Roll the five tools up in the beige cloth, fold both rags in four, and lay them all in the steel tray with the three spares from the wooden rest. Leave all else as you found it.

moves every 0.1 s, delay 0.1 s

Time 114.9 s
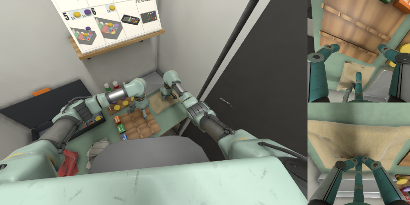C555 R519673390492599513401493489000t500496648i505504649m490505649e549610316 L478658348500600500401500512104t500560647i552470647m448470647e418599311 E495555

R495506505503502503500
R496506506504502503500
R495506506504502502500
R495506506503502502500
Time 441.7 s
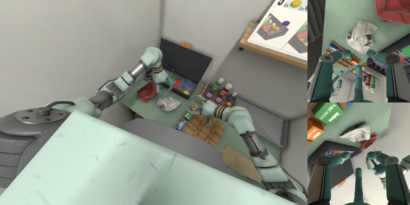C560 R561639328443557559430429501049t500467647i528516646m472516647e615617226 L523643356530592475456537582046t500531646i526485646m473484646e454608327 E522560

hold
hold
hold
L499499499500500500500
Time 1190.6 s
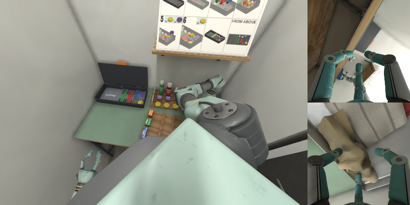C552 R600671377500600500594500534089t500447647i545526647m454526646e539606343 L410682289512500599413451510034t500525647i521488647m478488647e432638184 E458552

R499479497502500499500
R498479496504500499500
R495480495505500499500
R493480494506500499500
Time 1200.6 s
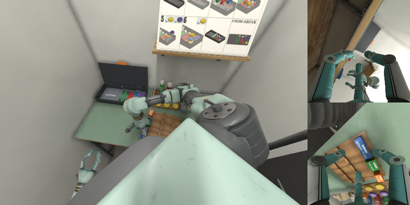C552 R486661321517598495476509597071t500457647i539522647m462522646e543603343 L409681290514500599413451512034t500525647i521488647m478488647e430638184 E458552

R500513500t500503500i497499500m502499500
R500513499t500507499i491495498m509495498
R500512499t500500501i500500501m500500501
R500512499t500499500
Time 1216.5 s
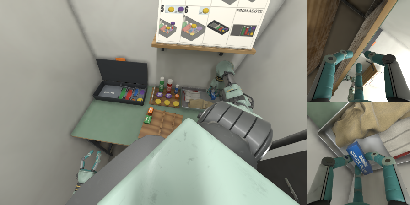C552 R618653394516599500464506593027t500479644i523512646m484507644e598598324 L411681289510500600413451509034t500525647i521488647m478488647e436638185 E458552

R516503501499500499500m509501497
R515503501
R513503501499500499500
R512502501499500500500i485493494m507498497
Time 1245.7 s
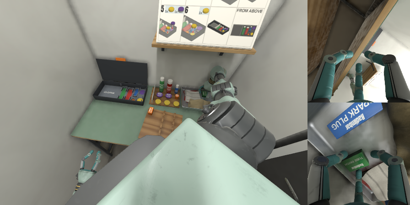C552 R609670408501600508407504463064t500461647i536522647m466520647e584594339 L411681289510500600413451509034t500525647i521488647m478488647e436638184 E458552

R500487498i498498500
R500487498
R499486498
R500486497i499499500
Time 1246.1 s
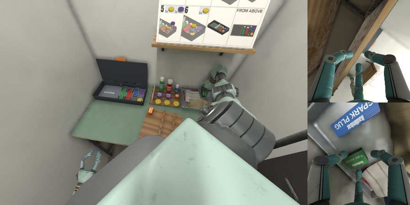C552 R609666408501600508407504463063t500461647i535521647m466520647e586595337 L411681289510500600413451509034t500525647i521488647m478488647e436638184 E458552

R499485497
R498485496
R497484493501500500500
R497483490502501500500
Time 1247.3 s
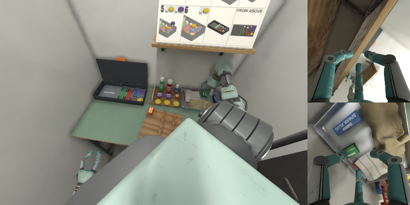C552 R607653396502599512406506466063t500461647i534520647m466520647e593604321 L411682288511500599413451510034t500525647i521488647m478488647e434639183 E458552

hold
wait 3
R500497499
hold
hold
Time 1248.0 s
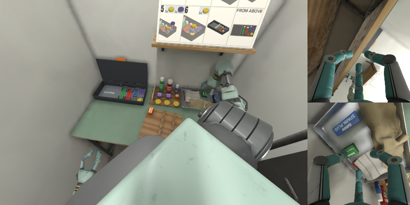C552 R606652400501599512406505465063t500461647i534520647m466520647e594603324 L411681289510500600413451509034t500525647i521488647m478488647e436638185 E458552

R500498499
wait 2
R492498493500501500500t500501500i498499500m502499500
R483497487t500505499i494496499m506496499
R477497483500502500500t500503500i497498500m503498500
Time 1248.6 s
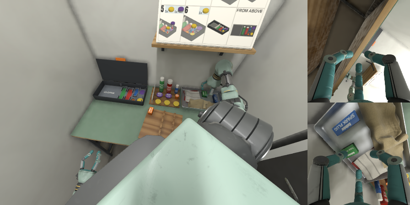C552 R605651399501599512406505466062t500461647i534520647m466520647e594603324 L411681289510500600413451509034t500525647i521488647m478488647e436638185 E458552

R474497481t500503499i496498499m504498499
R473497481t500507499i492495498m508495498
R473497481500501500500t500501500i498499500m503499500e497514485
R474498481500501500500t500505500i494496499m506496499
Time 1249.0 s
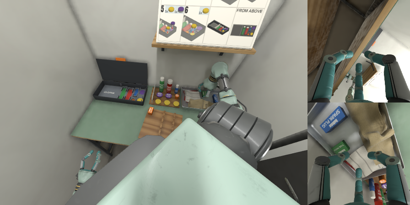C552 R596652389502599512405506469045t500468646i526515645m474515645e594610314 L411682288511500599413451510034t500525647i521488647m478488647e434639183 E458552

R474498481500502500500t500497501i504502501m496503501
R473498481i504502501
R473498481500501501500m495503501
R473499480e500508488
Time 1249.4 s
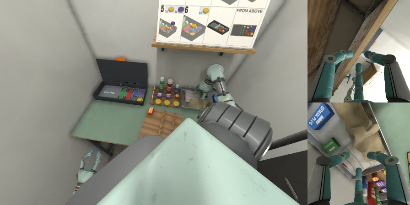C552 R589652384502599512405506470051t500466646i529516646m472517646e593612310 L411682288511500599413451510034t500525647i521488647m478488647e434639183 E458552

R474498480500501501500e500507489
R474498480
R473498481
R473499481
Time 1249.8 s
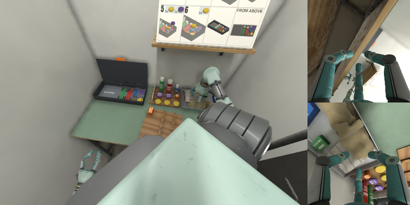C552 R580651378502599512404505471053t500465647i530517647m470518647e594614306 L411682288511500599413451510034t500525647i521488647m478488647e434639183 E458552

R475499481500501501500
R482499486e500502495
hold
R496498496
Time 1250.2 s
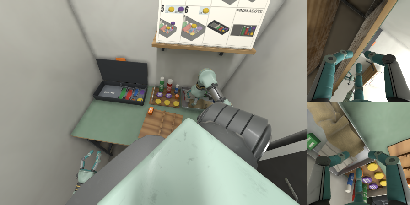C552 R573652373502599512404505472053t500465647i530517647m470518647e595615303 L411682288511500599413451510034t500525647i521488647m478488647e434639183 E458552

hold
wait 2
R499498499
R495499500
R488500501500499501500
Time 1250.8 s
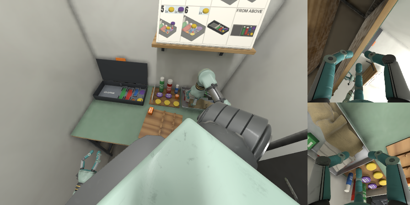C552 R572652373501599512404505472053t500465647i530517647m470518647e595615303 L411682288511500599413451510034t500525647i521488647m478488647e434639183 E458552

R478501502499499502500
R468501502499499503500
R458502503499499504500
R449501502499498505500
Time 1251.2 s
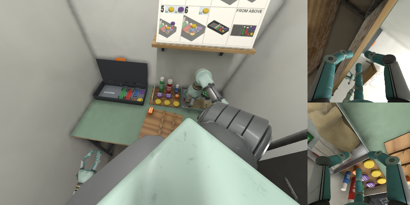C552 R564652374499599511404502471053t500465647i530517647m470518647e592615307 L411682288511500599413451510034t500525647i521488647m478488647e434639183 E458552

R442501501498498505500
R436500498498498505500
R433500496497498504500
R431499493497498504500
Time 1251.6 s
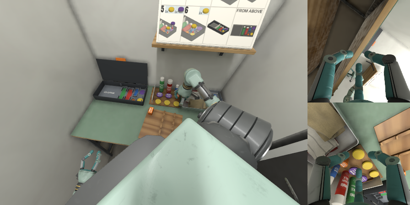C552 R548653374494599509405497469053t500465647i530517647m470518647e588615312 L411682288511500599413451510034t500525647i521488647m478488647e434639183 E458552

R432497490497498503500
R435497486497499502500e475494529
R439496483497499501500e477490529
R445497481497500500500e478488529
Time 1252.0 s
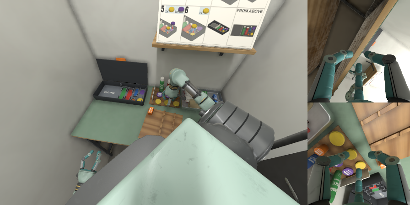C552 R526653371491599506406493468053t500465647i530517647m470518647e580614322 L411682288511500599413451510034t500525647i521488647m478488647e435639183 E458552

R451497480497500499500e479487527
R458498480497501498500e480487525
R465498480498501498500e481487523
R472498481498501497500e484487521
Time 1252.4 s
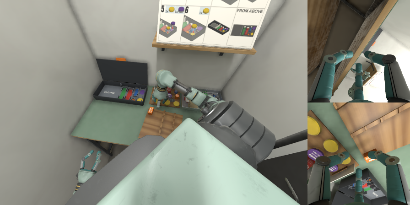C552 R509653365492600502405494468053t500465647i530517647m470518647e573610331 L411682288511500599413451510034t500525647i521488647m478488647e435639183 E458552

R478499482499502497500e485487518
R484499484499502496500e487488516
R489500487499502496500e489489513
R492500489499502497500e491491511
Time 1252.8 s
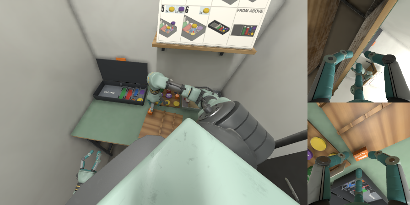C552 R501653360496600501405497470053t500465647i530517647m470518647e569606337 L411682288511500599413451510034t500525647i521488647m478488647e435638183 E458552

R495500492e493493508
R497499494500501499500
hold
hold
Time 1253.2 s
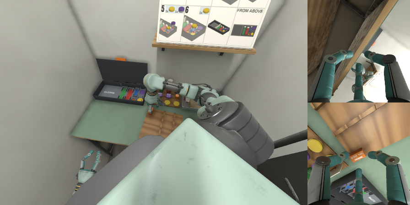C552 R499653357499600500404500472053t500465647i530517647m470518647e567603340 L411682288511500599413451510034t500525647i521488647m478488647e435639183 E458552

hold
R497505500
R495512502
R493517502
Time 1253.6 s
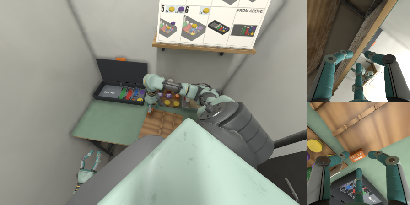C552 R498654357500600500404500472053t500465647i530517647m470518647e566603340 L411682288511500599413451510034t500525647i521488647m478488647e435639183 E458552

R493518503
R494517502
R496517501
R498516501
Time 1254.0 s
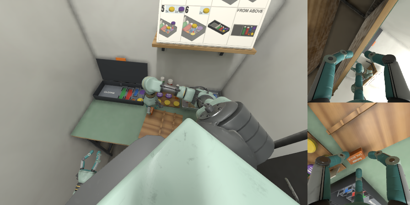C552 R496660358500600500404500472053t500465647i530517647m470518647e563607338 L411682288511500599413451510034t500525647i521488647m478488647e435639183 E458552

R499515500
R500514500
R500513500
R500512499
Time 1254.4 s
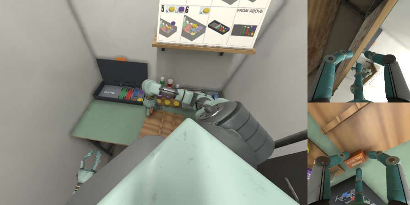C552 R496665359500600500404500472053t500465647i530517647m470518647e562610336 L411682288511500599413451510034t500525647i521488647m478488647e435639183 E458552

R500511499e494509493
R500507499
R500503499
R500500499
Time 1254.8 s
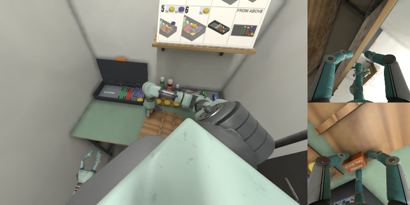C552 R495669359500600500404500472053t500465647i530517647m470518647e561613334 L411682288511500599413451510034t500525647i521488647m478488647e435639183 E458552

Rt500503500i497499500m503498500
Rt500503499i496498499m504497499
Rt500503500i497499500m502498500
Rt500504499i495497499m504497499
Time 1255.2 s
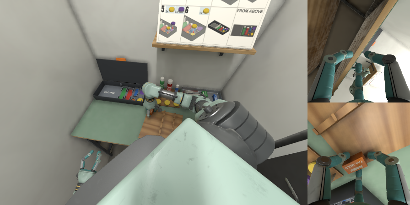C552 R495670359500600500404500472048t500468646i528516646m473516646e561613333 L411682288511500599413451510034t500525647i521488647m478488647e435639183 E458552

Rt500502501i498499501m502499501
Rt500501500i499499500m501500500
Rt500504499i495497498m506497498
Rt500501500i498499500m502499500
Rt500505499i493496498m507496498
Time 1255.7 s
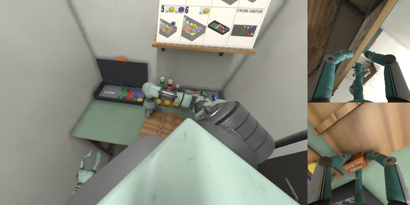C552 R495670359500600500404500472041t500470646i525514646m475514646e561613333 L411682288511500599413451510034t500525647i521488647m478488647e435639183 E458552

Rt500500501i500500501m500500501
Rt500504499i495497499m505497499
Rt500500501i500500501m500500501
Rt500504499i496498499m504497499
Rt500506498i493496497m508496497
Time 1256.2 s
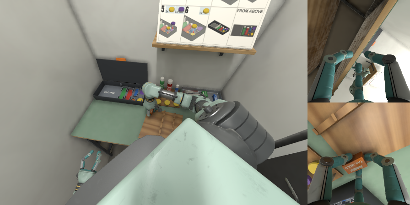C552 R495670359500600500404500472034t500473646i521512646m479512646e561613333 L411682288511500599413451510034t500525647i521488647m478488647e435639183 E458552

Rm508495496
Rt500508497i491495496m509495496
hold
Rm509495497
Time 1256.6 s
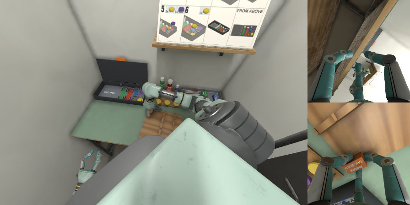C552 R495670359500600500404500472031t500475646i519511645m481511645e561613333 L411682288511500599413451510034t500525647i521488647m478488647e435639183 E458552

hold
Ri491495496m509494496
Rt500508498
Ri490495496m510493495
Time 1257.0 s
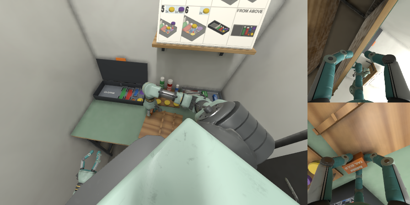C552 R495670359500600500404500472030t500475646i519511645m481511646e561613333 L411682288511500599413451510034t500525647i521488647m478488647e435639183 E458552

Rt500508497
Ri490494496
Rt500509497
Ri490494496m511493495
R500499499
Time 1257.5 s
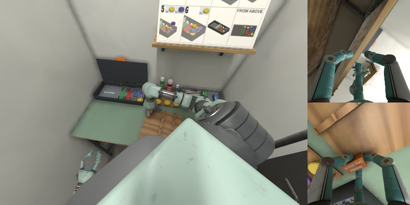C552 R495670359500600500404500472030t500475646i519511645m481511646e561613333 L411682288511500599413451510034t500525647i521488647m478488647e435639183 E458552

Rt500509496i489494495
Rm512492494
hold
hold
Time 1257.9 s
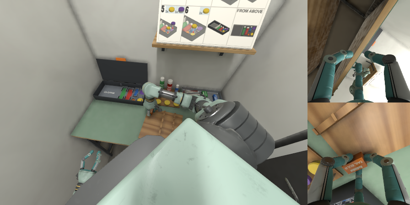C552 R495670359500600500404500472030t500475646i519511645m481511646e561613333 L411682288511500599413451510034t500525647i521488647m478488647e435639183 E458552

R501495499
R501490499
R501485500
R501483499
R502480499
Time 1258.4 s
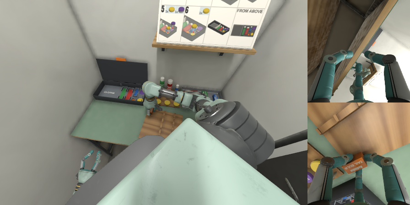C552 R495667359500600500404500472030t500475646i519511645m481511646e562612334 L411682288511500599413451510034t500525647i521488647m478488647e435639183 E458552

R504479498
R507476497
R510474495
R513471494
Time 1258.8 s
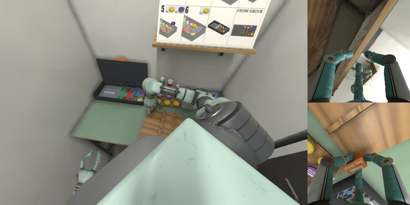C552 R497661358499600500404500472030t500475646i519511645m481511646e564608337 L411682288511500599413451510034t500525647i521488647m478488647e435639183 E458552

R515472493499500499500e514482508
R511479495
R506487496
R502494498
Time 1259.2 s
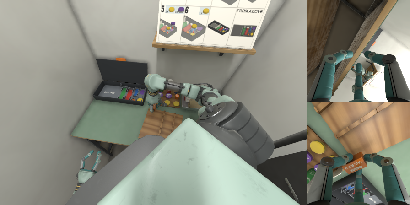C552 R501653357500600500404500472030t500475646i519511645m481511646e568602340 L411682288511500599413451510034t500525647i521488647m478488647e435639183 E458552

hold
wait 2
R501499499500501500500
R503499501501502500500
R505498504501504501500e502505496
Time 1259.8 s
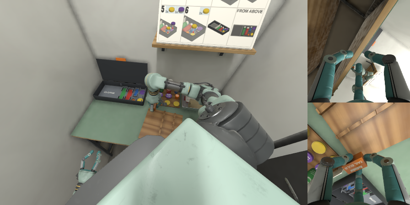C552 R501652357500600500404500472030t500475646i519511645m481511646e569601340 L411682288511500599413451510034t500525647i521488647m478488647e435639183 E458552

R509498508501507501500e503507494
R513498512501510501500e505509491
R518499515501513500500e507510489
R524499517501515501500e510510487
